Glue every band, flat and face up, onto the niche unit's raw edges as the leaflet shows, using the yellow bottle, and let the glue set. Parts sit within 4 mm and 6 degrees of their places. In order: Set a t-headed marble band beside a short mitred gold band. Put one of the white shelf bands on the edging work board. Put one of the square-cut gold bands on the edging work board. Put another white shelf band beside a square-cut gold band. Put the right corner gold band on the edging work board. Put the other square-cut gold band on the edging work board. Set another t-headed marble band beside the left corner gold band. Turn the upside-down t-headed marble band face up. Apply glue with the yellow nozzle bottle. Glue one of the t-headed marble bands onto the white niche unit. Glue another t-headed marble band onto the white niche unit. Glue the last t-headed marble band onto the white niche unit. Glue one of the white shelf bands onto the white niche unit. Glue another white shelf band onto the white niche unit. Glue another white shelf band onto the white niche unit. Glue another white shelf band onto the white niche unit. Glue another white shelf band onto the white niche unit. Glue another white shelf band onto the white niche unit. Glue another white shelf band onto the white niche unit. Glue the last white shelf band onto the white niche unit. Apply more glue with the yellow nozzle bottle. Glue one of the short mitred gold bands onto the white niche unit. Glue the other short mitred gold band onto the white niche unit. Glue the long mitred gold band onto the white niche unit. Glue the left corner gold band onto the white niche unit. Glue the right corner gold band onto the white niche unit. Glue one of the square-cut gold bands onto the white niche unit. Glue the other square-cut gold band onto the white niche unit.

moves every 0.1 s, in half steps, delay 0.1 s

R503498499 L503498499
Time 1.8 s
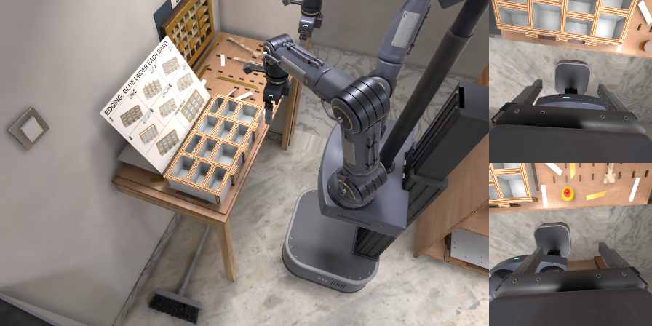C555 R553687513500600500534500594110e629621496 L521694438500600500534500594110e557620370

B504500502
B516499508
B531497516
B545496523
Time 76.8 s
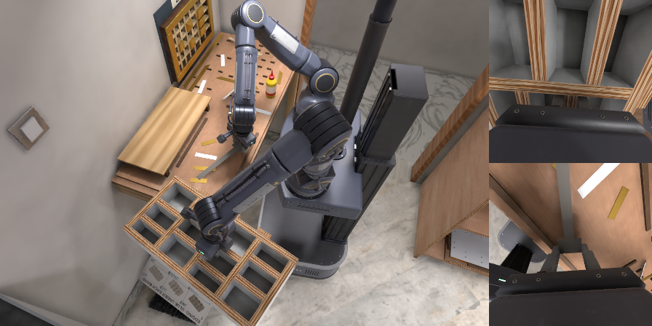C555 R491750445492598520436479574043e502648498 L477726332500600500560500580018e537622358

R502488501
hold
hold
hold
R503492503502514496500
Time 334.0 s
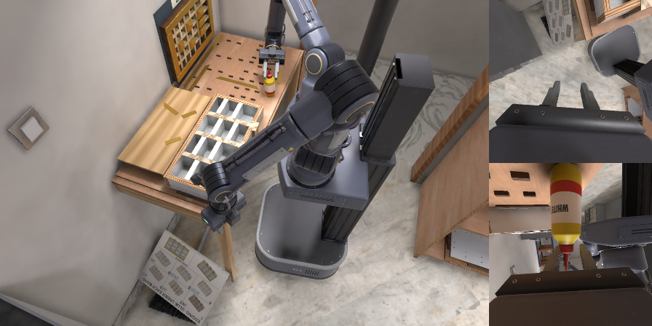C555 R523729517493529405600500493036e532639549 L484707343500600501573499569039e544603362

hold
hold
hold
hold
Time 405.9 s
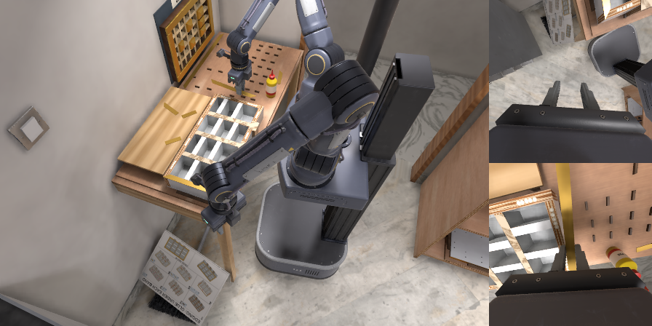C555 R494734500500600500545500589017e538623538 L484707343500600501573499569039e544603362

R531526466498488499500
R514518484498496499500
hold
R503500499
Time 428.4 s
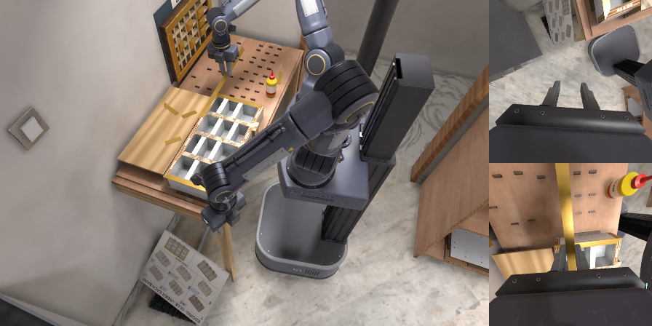C555 R477719509508600497593492463017e538623537 L484707343500600501573499569039e544603362

R454498398e426520469
R454498398e425522462
R455502401e428524456
R454506402e426530449
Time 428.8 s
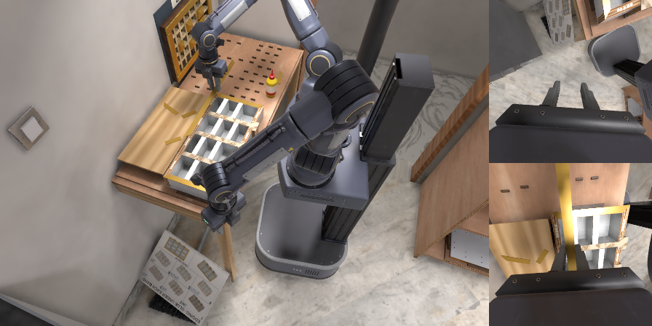C555 R467719488508600497593491463017e523627531 L484707343500600501573499569039e544602362

R449522409e425538447
R448540417e424546446
R450562436e429554453
R456574456e440558462
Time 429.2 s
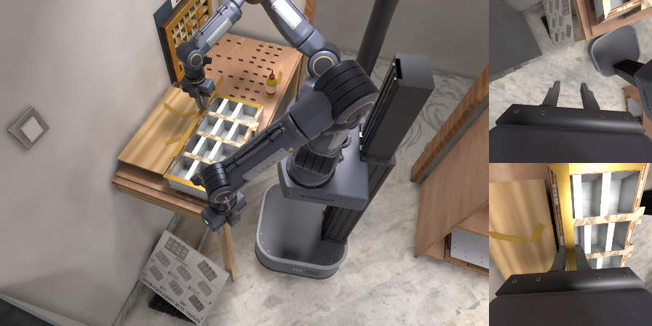C555 R456725469508600497593491463017e507634520 L484707343500600501573499569039e544603362

R469568477
R479550493
R492526499
R499508502
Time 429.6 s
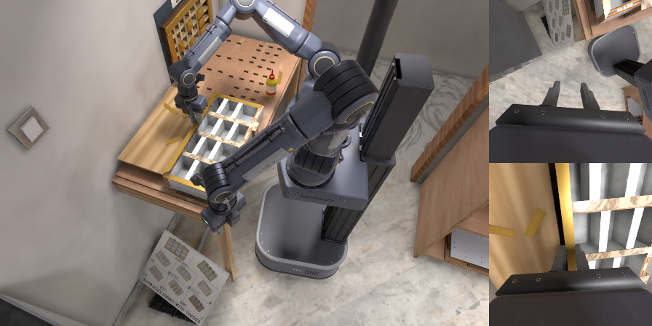C555 R449738464508600497593492463017e497645514 L484707343500600501573499569039e544603362

hold
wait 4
R501498503
hold
hold
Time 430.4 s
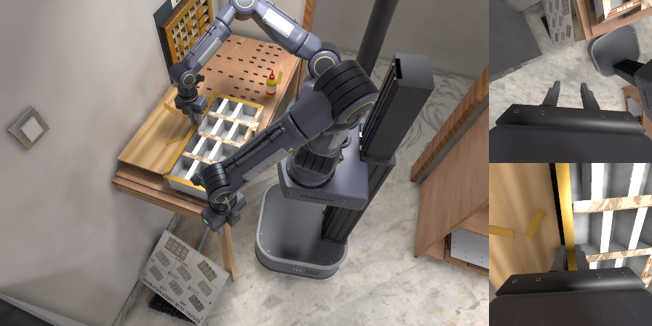C555 R449738465508600497593492464017e497645514 L484707343500600501573499569039e544603362

hold
R501506498
R499514497
R499516497500502500500
R501510498500502500510
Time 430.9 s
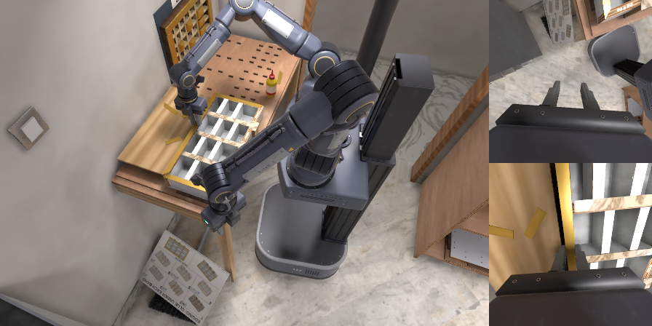C555 R449741464508600497593492463017e496647513 L484707343500600501573499569039e544603362

R502504501500500500508
hold
hold
hold
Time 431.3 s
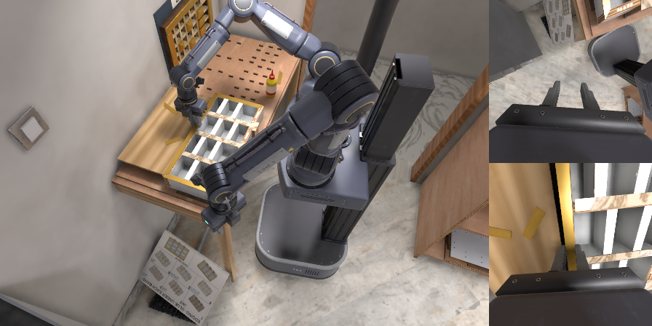C555 R449741464508600497593492463018e496647513 L484707343500600501573499569039e544603362

hold
hold
hold
R511476509500500500506
R523458521
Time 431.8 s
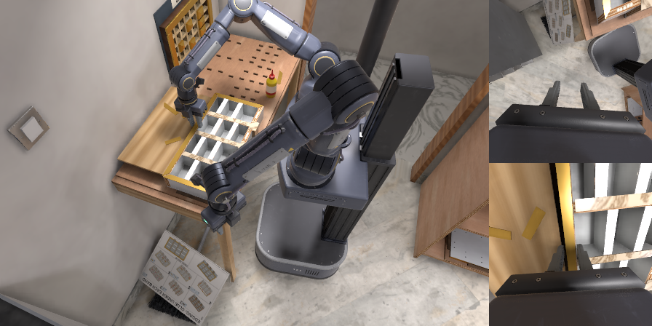C555 R449740465508600497593491463025e496646513 L484707343500600501573499569039e544603362

R545456542501498503500e541460540
R562468561501496503500
R575482576
R579492577500496500500
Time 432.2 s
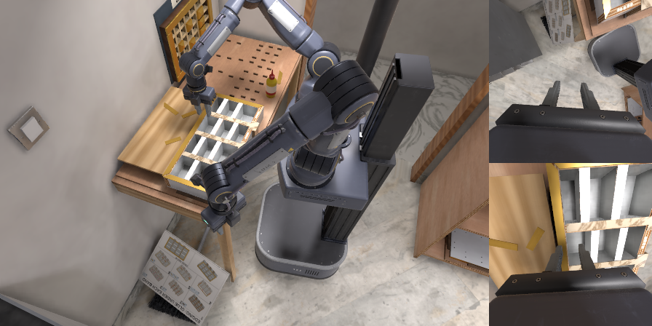C555 R461733476506600498593493464031e508636523 L484707343500600501573499569039e544603362

R579498577500494500500e568466553
R580500580502496501500e574468551
R578500579501496503500e577468544
R577500577e578468535
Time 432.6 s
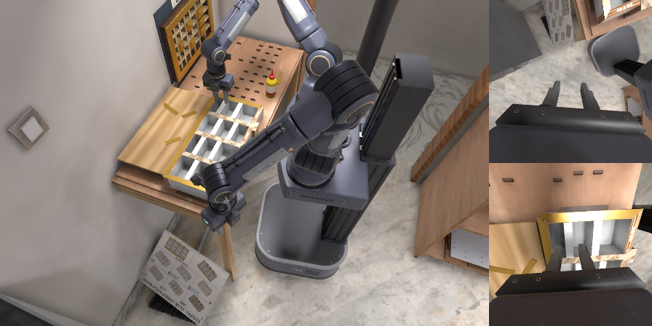C555 R477733493505600498595495468031e524629534 L484707343500600501573499569039e544603362

R579498577502496501500e582468528
R581500578502496501500
R580500580501496503500
R577498577499496502500
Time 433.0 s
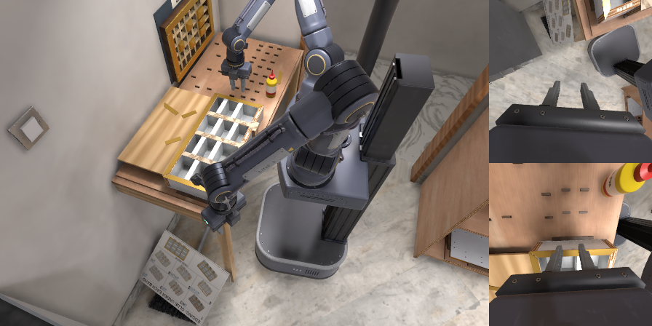C555 R492733507504600499595496470031e537623538 L484707343500600501573499569039e544603362

R577498577500496500500
R577500577502496501500
R577500577502496501500
R579498577502496501500
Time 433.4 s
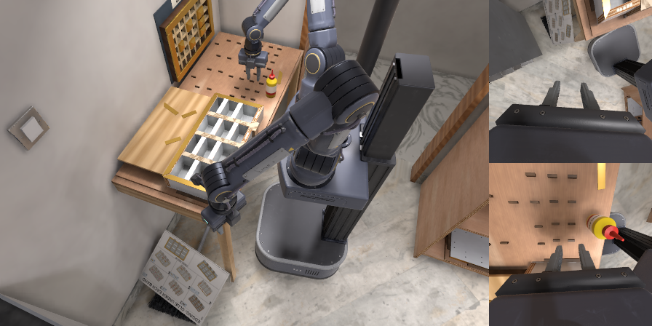C555 R508733523503600499596497473031e554616536 L484707343500600501573499569039e544603362

R579498577501496503500
R577500577501496503500
R577504577502496501500e541490483
R574514573502494501500
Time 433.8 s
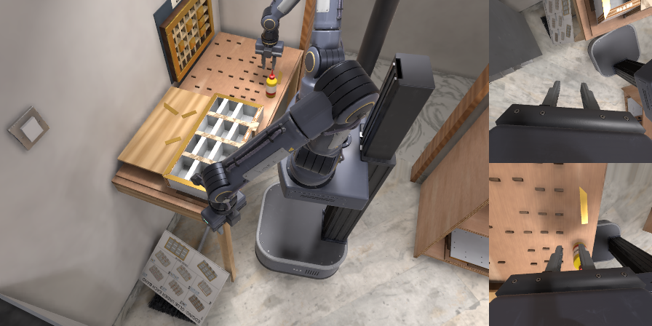C555 R526734541501600500597499476031e569611530 L484707343500600501573499569039e544603362

R567534565
R555554553499496502500
R532560532
R516552514
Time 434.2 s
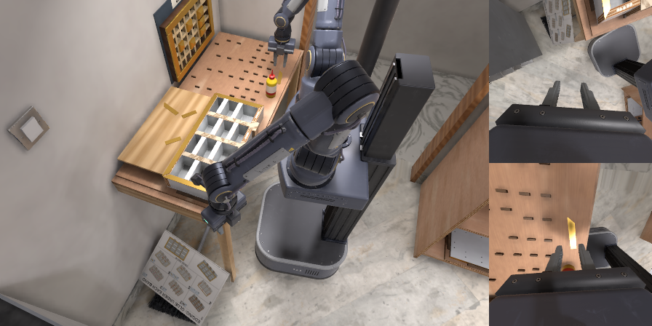C555 R538744553500600499598500478031e571616537 L484707343500600501573499569039e544603362

R503528503
R503510499
hold
hold
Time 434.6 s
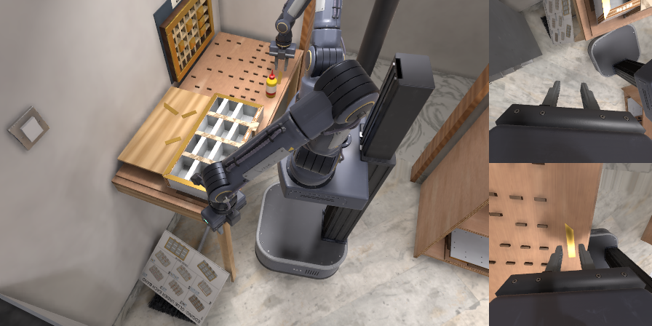C555 R538748553500600500598500478031e570619540 L484707343500600501573499569039e544603362

R500498500
hold
hold
hold
R500500500
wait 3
R502522496
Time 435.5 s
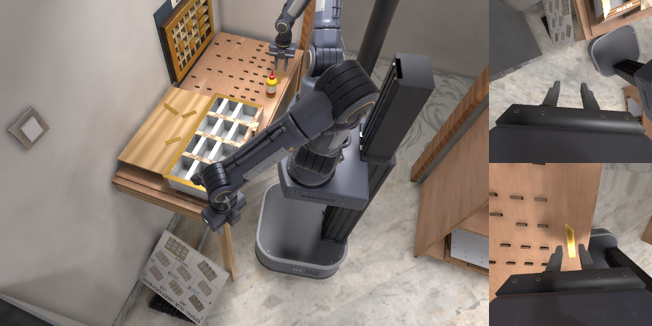C555 R538748553500600500598500478031e570619541 L484707343500600501573499569039e544603362

R502544496
R500550496500498500500
R501542498e477530531
R500526500e486520520
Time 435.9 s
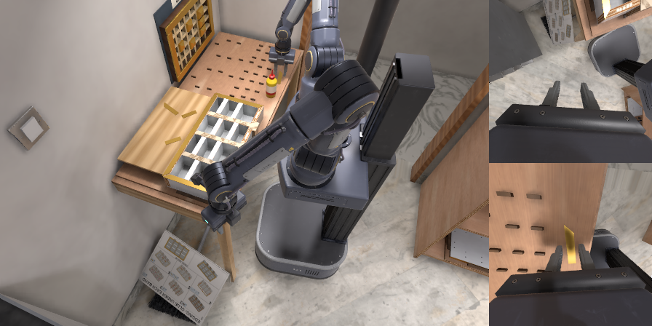C555 R538757553500600499598500479031e565625547 L484707343500600501573499569039e544603362

R502514501e493512510
Re496506505
hold
R503502499500500500482
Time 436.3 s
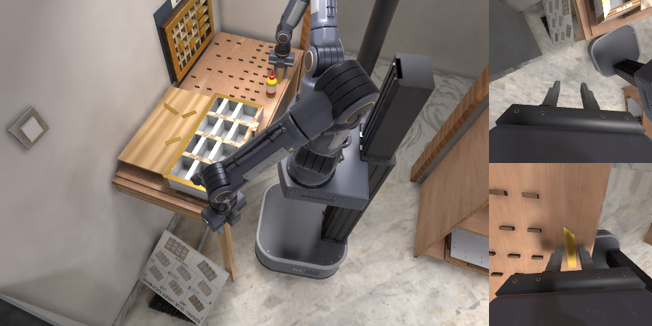C555 R538759553500600500598500479031e564626549 L484707343500600501573499569039e544602362

hold
hold
hold
hold
hold
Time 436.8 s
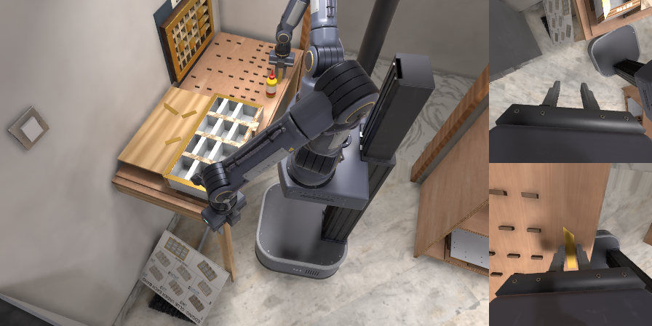C555 R538759553500600500598500479018e564626549 L484707343500600501573499569039e544602362

hold
R500502500500500500494
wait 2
R500482500
R498458499
R496428498
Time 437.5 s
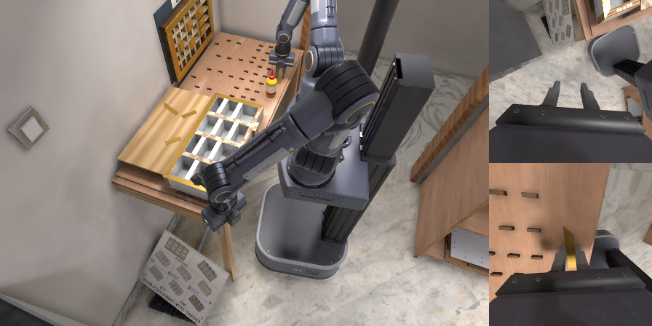C555 R538757553500600500598500479017e566624546 L484707343500600501573499569039e544603362

R492410494
R471406482
R447420472
R430446466500490500500
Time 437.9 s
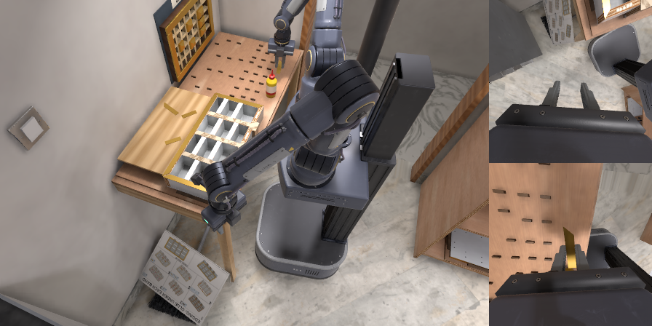C555 R535741551500600500598500479017e570614535 L484707343500600501573499569039e544602362

R424472464500478500500e487504505
R426492464499470502500
R429498468499464502500
R427498467500462500500
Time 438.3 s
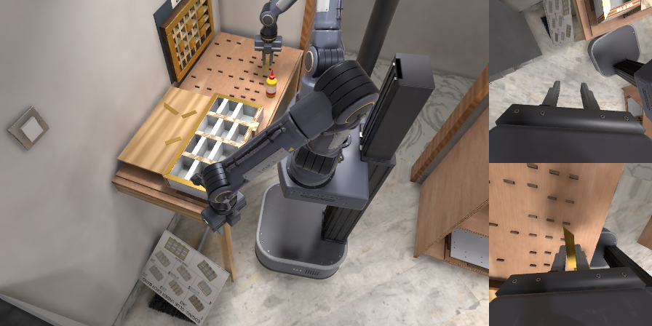C555 R517733543500600500600500496017e566615535 L484707343500600501573499569039e544603362

R430500466500462500500
R431500464499462502500
R432500465499462502500
R435498460500460500500
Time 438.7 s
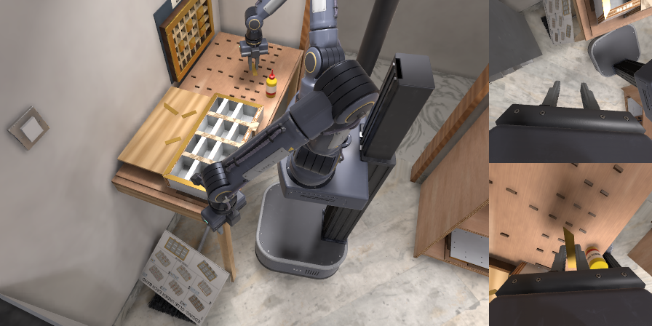C555 R502733536500600500597500524017e556620541 L484707343500600501573499569039e544603362

R439498455500462500500e453530521
R445498447501460503500e453528516
R455500440501462503500e452524509
R465498432500462500500e453520501
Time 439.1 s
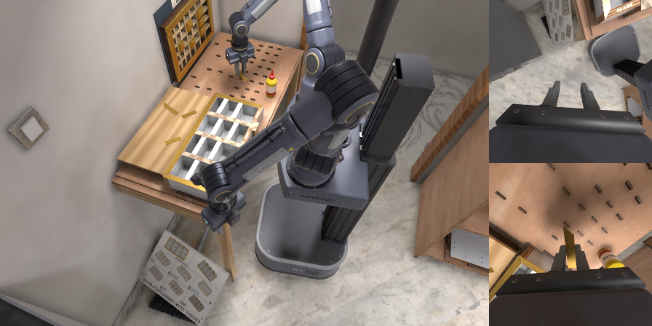C555 R489733526500600500586500550017e546626545 L484707343500600501573499569039e544602362

R474498427500462500500e455516497
R485498425500462500500
R492500422500460500500
R497500420500460500500
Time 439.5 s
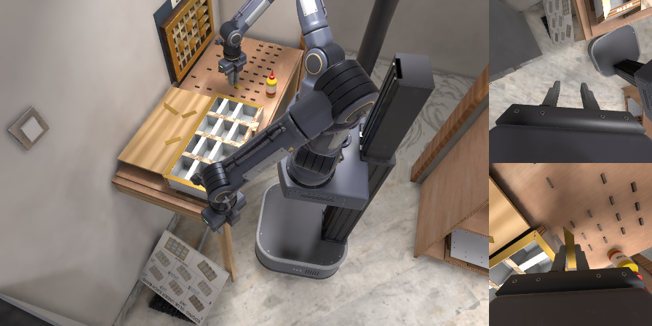C555 R484733513500600500572500570017e539628544 L484707343500600501573499569039e544602362

R498498422500462500500
R498498422498462499500e456516487
R498500422498462499500e452520485
R497500420500460500500e448520479
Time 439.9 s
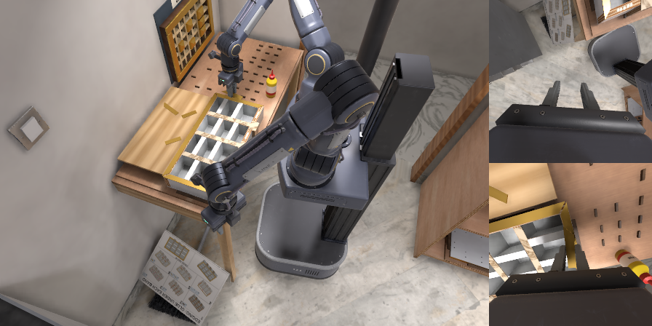C555 R483733494500600500546500589017e527631540 L484707343500600501573499569039e544602362

R498498422499462502500e450518475
R498498422499462502500e450518471
R498498422500462500500e448518465
R498500422500462500500e446520460
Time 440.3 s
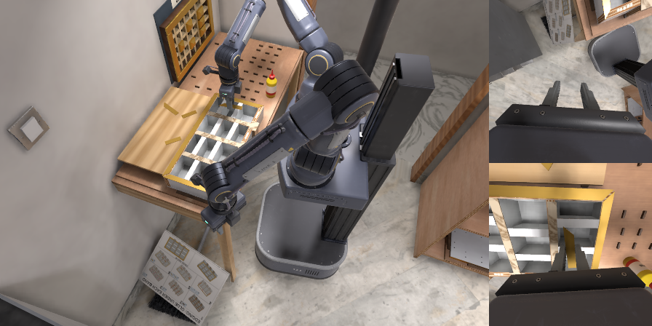C555 R482733480500600500522500597017e519634536 L484707343500600501573499569039e544602362

R497500424498462499500e449520457
R498498422498462499500e450522455
R498498422500462500500e452524452
R498498422499462502500e455522449
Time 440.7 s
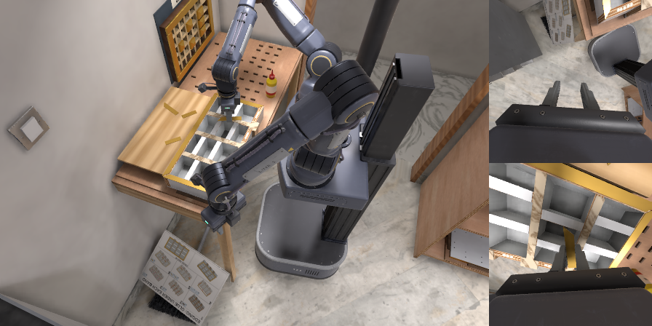C555 R481733463500600500494500600017e508638527 L484707343500600501573499569039e544603362

R498500422499462502500e457522445
R498500422500460500500e458524442
R496500421500460500500e460524438
R498498422500462500500e464524438
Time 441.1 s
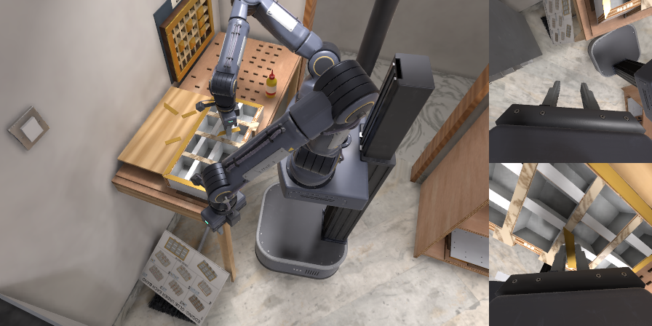C555 R480734444500600500463500593017e497644512 L484707343500600501573499569039e544603362

R498498422499462502500
R499500425499462502500
R497498424500462500500
R498498422500460500500e478528433
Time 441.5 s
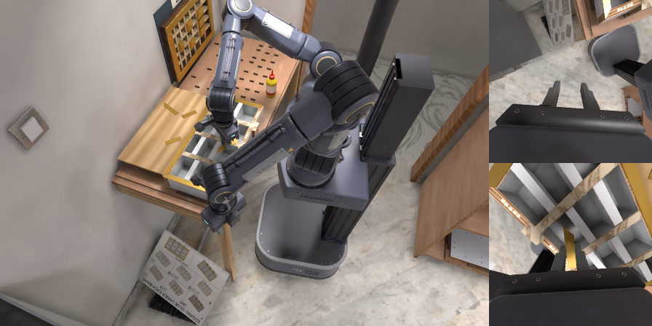C555 R479733428500600500438500579017e491648498 L484707343500600501573499569039e544602362

R498500422498462499500
R498500422497462501500
R497500424499462502500
R499504425499462502500
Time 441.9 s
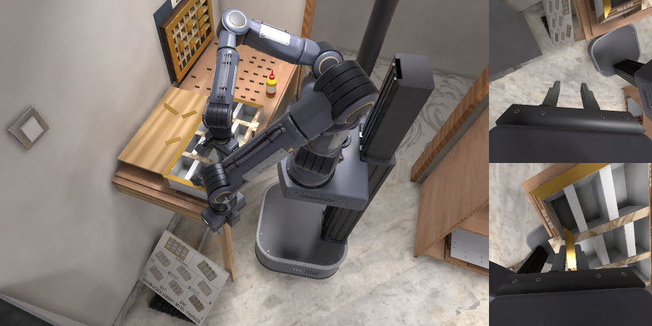C555 R478734413500600500421500561017e488653488 L484707342500600501573499569039e544603362

R498512427500464500500e495534429
R498522442500472500500e495536443
R499526464499484502500e498528462
R501518483
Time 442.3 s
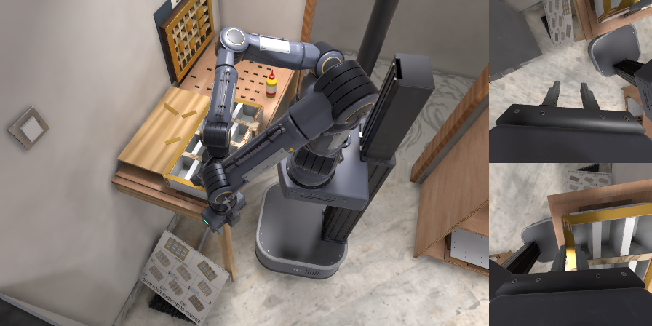C555 R477737397500600501408500538017e487660472 L484707342500600501573499569039e544602362

hold
R504498502500500500500
hold
R501500503
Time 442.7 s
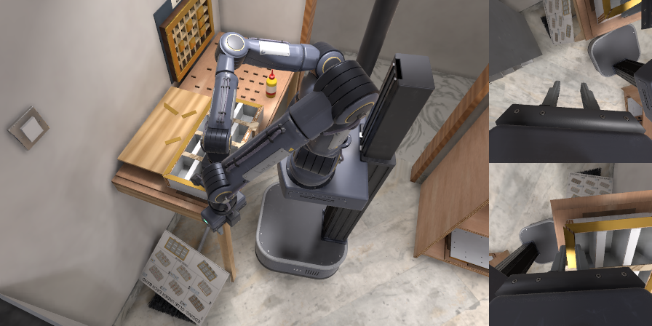C555 R477739396500600500407500537017e487660471 L484707343500600501573499569039e544603362

R499506502
R499514502
R501514503
R501508503500500500514
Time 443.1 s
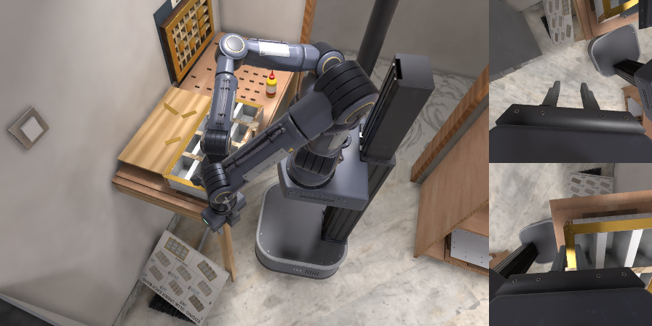C555 R477741396500600501407500537017e487661471 L484707342500600501573499569039e544603362

hold
R502502501
hold
hold
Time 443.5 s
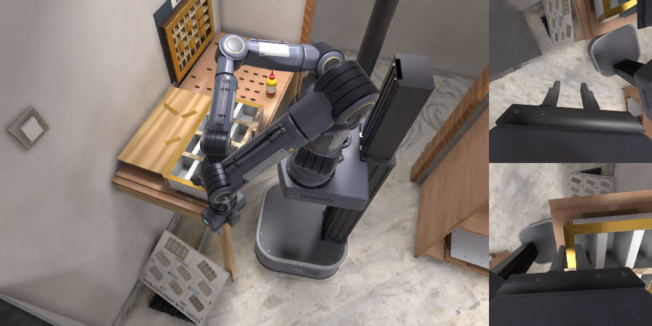C555 R477742396500600501407500537031e487662471 L484707343500600501573499569039e544603362

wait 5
R504498502
hold
hold
hold
R496476514500496500500
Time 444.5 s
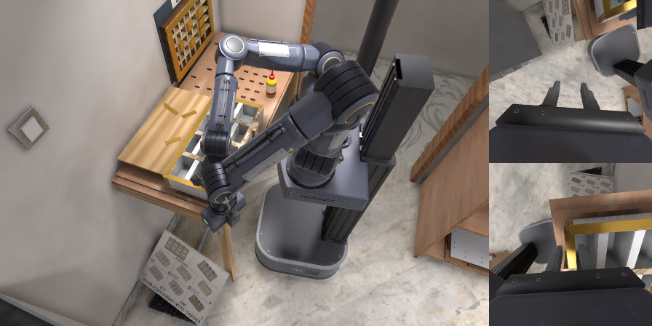C555 R477742396500600501407500537031e487662471 L484707342500600501573499569039e544603362

R487456529500492500500
R471456555500480500500
R456472579500468500500e494494572
R446484594500464500500e493506584
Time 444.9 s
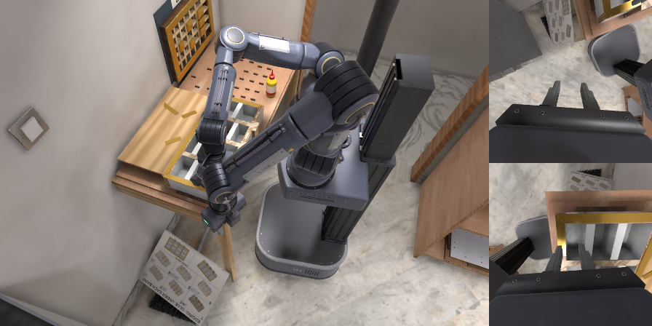C555 R472735404500600501404500527031e487658476 L484707342500600501573499569039e544603362

R445492598500462500500
R446498596500462500500
R442498599500460500500
R445500598500462500500
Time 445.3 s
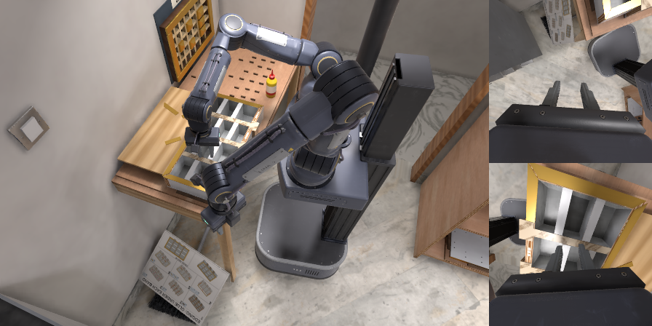C555 R460733424500600500400500499031e486659494 L484707343500600501573499569039e544602362

R445500598500462500500e509516568
R446500596500462500500e510518561
R442500599500460500500e512514556
R445498598501462503500e513512550
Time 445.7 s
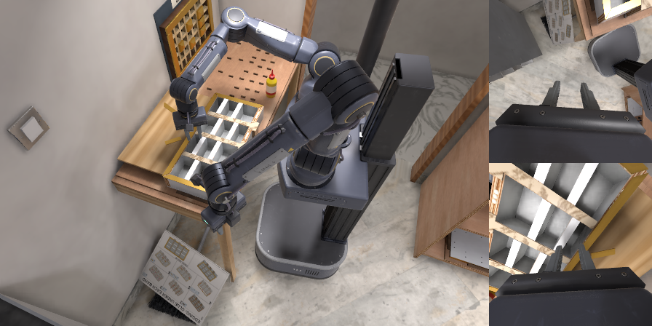C555 R448734445501600500404500472031e489662509 L484707343500600501573499569039e544603362

R444498600501462503500e511516544
R446498596500462500500
R443500597500460500500
R446500596500462500500
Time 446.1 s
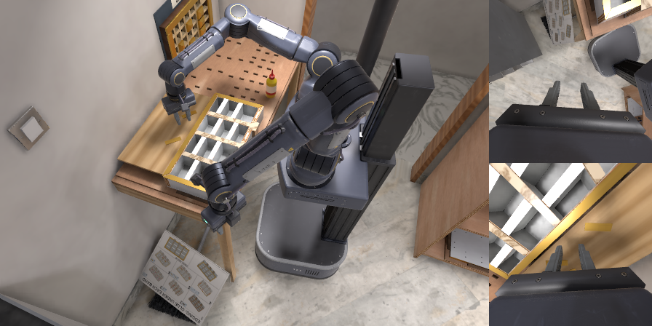C555 R434734468500600500418500443031e492665520 L484707343500600501573499569039e544602362

R448500591502464501500
R457498575502470501500
R468498556499476502500e498516505
R483500532499486502500e501514507
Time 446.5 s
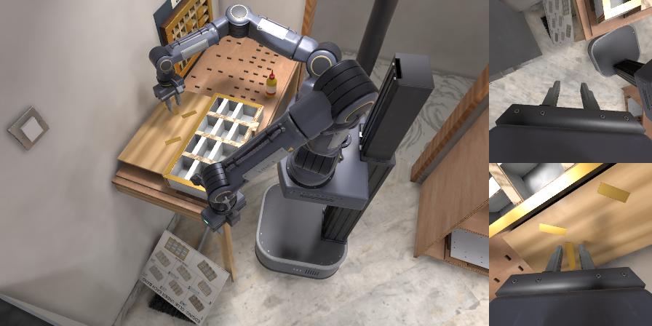C555 R426734482500600500431501428031e492667522 L484707343500600501573499569039e544602362

hold
hold
hold
hold
